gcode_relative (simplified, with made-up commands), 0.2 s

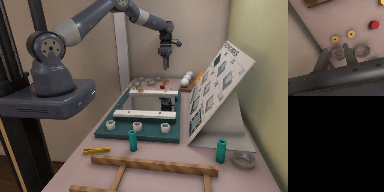R 467 495 93, 1 0 -100, -19 -98 0, 37. Base. Camera 558 -658 375, -19 91 -37, 98 18 -5

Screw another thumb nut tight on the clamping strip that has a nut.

G91 G1 X0.6 Y3.9 Z-3.1
